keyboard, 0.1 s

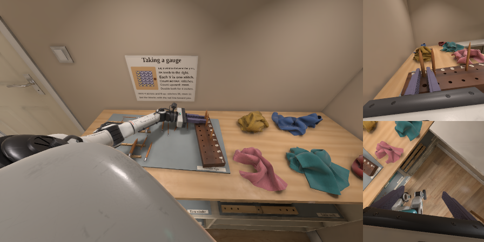R 344 214 -122, 7 99 13, 51 8 -86, 128. L 136 476 557, 98 17 6, 6 0 -100, 22. Base. Head 42 41. Camera 545, 0 66 75, 100 0 0

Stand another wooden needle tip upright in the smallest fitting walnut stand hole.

L> a11 r1
